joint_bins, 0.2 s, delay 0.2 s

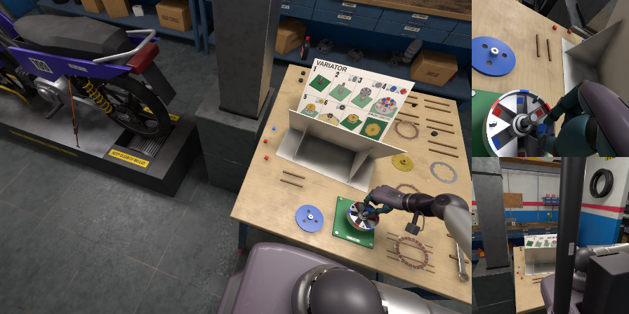R joints 86 91 67 95 -54 49 -74, 443 -185 103, 0 0 -100, 46 89 0, 3, tips 15 33 124, 16 59 126, 6 44 68, -10 41 60, -22 40 55. Torso joints 877. Base. Camera 6 175 908, 50 18 -85, 34 -94 0

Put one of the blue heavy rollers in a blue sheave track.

128 128 128 128 128 128 127 22 128 126 128 128 130 128 128 128 128 128 128 128 128 128 128 128 128 128 128
